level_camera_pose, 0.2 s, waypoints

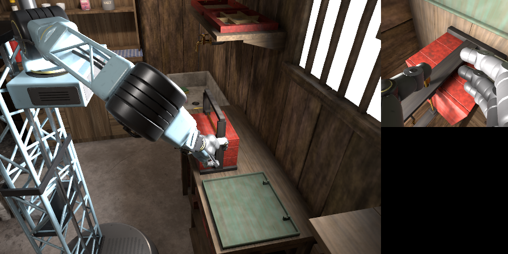R 113 757 924, 47 68 56, -75 64 -14, 42, tips 0 -33 176, 30 32 178, 0 32 178, -30 46 178. Base. Camera 937, -1 56 83, 100 1 0
R528689481547568556425564486042t500500500i500500500m500500500r500500500 B500500500

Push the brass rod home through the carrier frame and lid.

R527689486547568556425564486041t500500499
